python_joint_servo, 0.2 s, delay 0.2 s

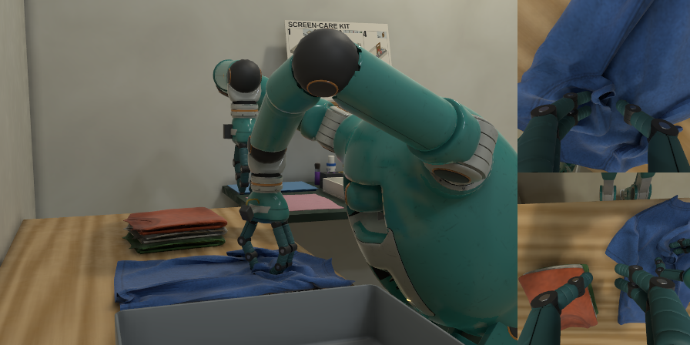R joints 137 74 -79 130 116 -88 -5, 369 -137 152, 0 0 -100, -1 100 0, 30, tips 0 -24 146, 12 24 147, -12 23 147. L joints 143 49 -107 125 -77 61 45, 378 41 22, 1 0 -100, 62 -79 1, 34, tips 0 26 146, 12 -25 146, -12 -25 146. Torso joints 351. Base. Camera 711 1057 357, -30 -94 -14, -95 30 0
right.servo_j([2.389, 1.294, -1.383, 2.262, 2.028, -1.541, -0.091])
right.gripper.move(0.030)
right.move_thumb(0.000, -0.024, 0.146)
right.move_index(0.012, 0.024, 0.147)
right.move_middle(-0.012, 0.023, 0.147)
left.servo_j([2.490, 0.859, -1.865, 2.176, -1.345, 1.062, 0.788])
left.gripper.move(0.034)
left.move_thumb(0.000, 0.026, 0.146)
left.move_index(0.012, -0.025, 0.146)
left.move_middle(-0.012, -0.025, 0.146)
torso.move(0.351)
base.move(0.000, 0.000, 0.000)

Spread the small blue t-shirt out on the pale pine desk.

right.move_thumb(0.000, -0.024, 0.145)
right.move_index(0.012, 0.023, 0.147)
right.move_middle(-0.012, 0.022, 0.146)
left.servo_j([2.505, 0.861, -1.848, 2.181, -1.322, 1.076, 0.791])
left.move_thumb(0.000, 0.026, 0.145)
